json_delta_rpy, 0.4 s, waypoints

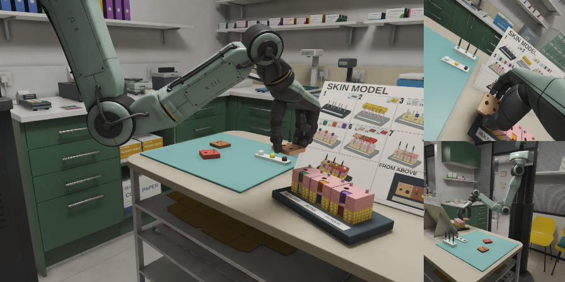R 469 -317 133, 2 0 -100, 97 -25 2, 52, tips 20 16 149, 31 87 150, 8 87 150, -13 50 71. Base. Camera -218 -681 347, 71 65 -27, 67 -74 1

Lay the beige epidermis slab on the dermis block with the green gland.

{"arm": {"position": {"x": -10.9, "y": -61.8, "z": -16.5}, "rotation": {"roll": -0.5, "pitch": -0.1, "yaw": -5.7}, "grip": 0.32, "thumb": {"thumb_x": -0.2, "thumb_y": 7.3, "thumb_z": -0.9}, "index": {"index_x": -0.3, "index_y": -3.7, "index_z": -0.6}, "middle": {"middle_x": -0.1, "middle_y": -3.6, "middle_z": -0.8}, "ring": {"ring_x": 0.0, "ring_y": 0.0, "ring_z": -0.1}}}
